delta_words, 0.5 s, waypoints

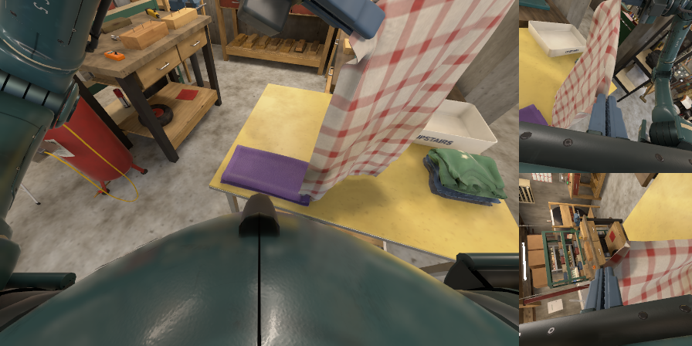R 364 -15 334, -43 44 79, 43 87 -25, 2. L 100 54 219, 90 44 8, 26 -37 -89, 3. Base. Head 0 54. Camera 1324, 0 81 58, 100 0 0

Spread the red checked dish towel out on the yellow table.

R right 12 up 1 near 64 tipnear 4 cw 9 tipleft 6 close 2 L left 16 up 1 away 19 tipaway 21 cw 2 tipleft 8 open 1 E500500
